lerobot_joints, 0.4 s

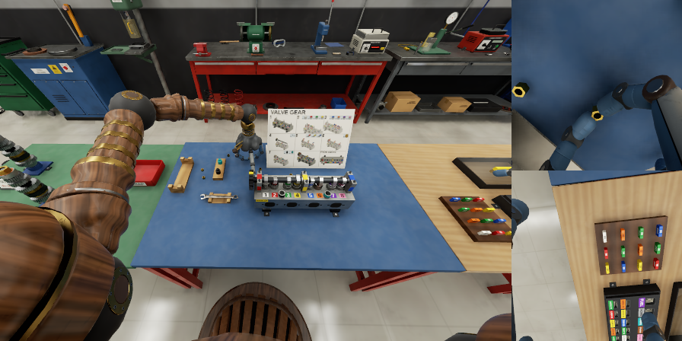R joints 93 107 -95 83 107 -87 30, 501 -795 257, 0 0 -100, 74 -67 0, 195, tips 0 -110 179, 145 0 158, 0 110 179, -145 0 158. L joints 30 94 -112 81 98 -69 -21, 780 166 11, 0 0 -100, -35 94 0, 9, tips 0 15 162, 137 0 165, 0 -13 161, -137 0 165. Torso joints 265. Base. Head 10 48. Camera 114 11 687, 65 12 -75, 18 -98 0
{"right_j1.pos": 93.1, "right_j2.pos": 106.8, "right_j3.pos": -94.8, "right_j4.pos": 82.7, "right_j5.pos": 107.2, "right_j6.pos": -87.3, "right_j7.pos": 30.5, "right_grip.pos": 100, "right_thumb_x.pos": 0.0, "right_thumb_y.pos": -109.7, "right_thumb_z.pos": 178.7, "right_index_x.pos": 145.3, "right_index_y.pos": 0.0, "right_index_z.pos": 157.8, "right_middle_x.pos": 0.1, "right_middle_y.pos": 109.5, "right_middle_z.pos": 178.8, "right_ring_x.pos": -145.5, "right_ring_y.pos": 0.0, "right_ring_z.pos": 157.9, "left_j1.pos": 30.0, "left_j2.pos": 94.0, "left_j3.pos": -111.9, "left_j4.pos": 80.6, "left_j5.pos": 97.9, "left_j6.pos": -68.7, "left_j7.pos": -21.0, "left_grip.pos": 4, "left_thumb_x.pos": 0.0, "left_thumb_y.pos": 14.8, "left_thumb_z.pos": 161.6, "left_index_x.pos": 136.8, "left_index_y.pos": 0.0, "left_index_z.pos": 164.8, "left_middle_x.pos": 0.0, "left_middle_y.pos": -13.5, "left_middle_z.pos": 161.4, "left_ring_x.pos": -136.9, "left_ring_y.pos": 0.2, "left_ring_z.pos": 164.8, "t1.pos": 264.9, "forward.pos": 0.0, "left.pos": 0.0, "turn_left.pos": 0.0, "pan.pos": 10.1, "tilt.pos": 48.2}

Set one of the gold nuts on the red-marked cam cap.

{"right_j1.pos": 93.2, "right_j2.pos": 106.8, "right_j3.pos": -94.8, "right_j4.pos": 82.8, "right_j5.pos": 107.2, "right_j6.pos": -87.2, "right_j7.pos": 30.5, "right_grip.pos": 100, "right_thumb_x.pos": 0.0, "right_thumb_y.pos": -109.8, "right_thumb_z.pos": 178.6, "right_index_x.pos": 145.1, "right_index_y.pos": 0.0, "right_index_z.pos": 158.0, "right_middle_x.pos": 0.1, "right_middle_y.pos": 108.8, "right_middle_z.pos": 178.9, "right_ring_x.pos": -145.6, "right_ring_y.pos": 0.0, "right_ring_z.pos": 157.8, "left_j1.pos": 34.1, "left_j2.pos": 100.2, "left_j3.pos": -108.3, "left_j4.pos": 91.1, "left_j5.pos": 100.2, "left_j6.pos": -71.3, "left_j7.pos": -29.9, "left_grip.pos": 0, "left_thumb_x.pos": 0.0, "left_thumb_y.pos": 10.8, "left_thumb_z.pos": 159.6, "left_index_x.pos": 123.9, "left_index_y.pos": 0.0, "left_index_z.pos": 173.4, "left_middle_x.pos": 0.0, "left_middle_y.pos": -7.8, "left_middle_z.pos": 157.5, "left_ring_x.pos": -123.6, "left_ring_y.pos": 0.2, "left_ring_z.pos": 173.6, "t1.pos": 266.2, "forward.pos": 0.0, "left.pos": 0.0, "turn_left.pos": 0.0, "pan.pos": 10.1, "tilt.pos": 48.2}
